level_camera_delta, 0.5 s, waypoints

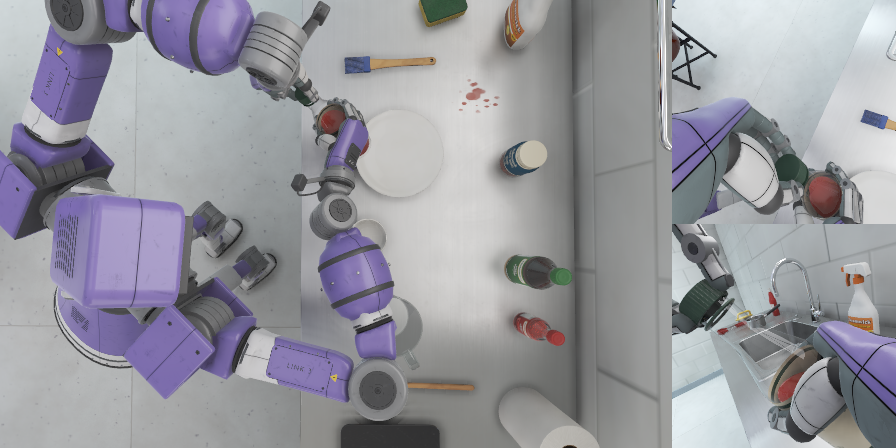R -34 936 242, -43 59 68, 74 -19 64, 16, tips 15 28 122, 21 64 123, 5 54 123, -12 62 119. L -69 818 244, 44 86 -26, 72 -51 -47, 24, tips 18 -28 124, 25 -68 126, 6 -65 125, -10 -43 56. Camera 2036, -2 100 3, 100 2 0

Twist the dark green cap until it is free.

R500500500500500500485t503528491i499488497m500496498r501495499 L500500500500500499502t500501500i500498500m500499500r500500500
